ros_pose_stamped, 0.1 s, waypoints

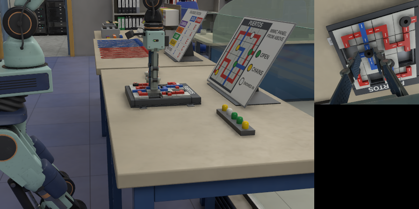R 432 -170 915, -1 1 -100, 25 97 1, 33. Base. Camera -114 -1401 1217, 40 88 -27, 91 -42 0
pose: {position: {x: 0.4316, y: -0.1704, z: 0.9150}, orientation: {x: -0.128, y: -0.992, z: -0.003, w: 0.006}}
gripper: {position: 0.0331}
base: {forward: 0.0000, left: 0.0000, turn_left: 0.000}

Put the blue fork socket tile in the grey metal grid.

pose: {position: {x: 0.4316, y: -0.1709, z: 0.9096}, orientation: {x: -0.132, y: -0.991, z: 0.001, w: 0.003}}
gripper: {position: 0.0229}
base: {forward: 0.0005, left: 0.0001, turn_left: 0.000}
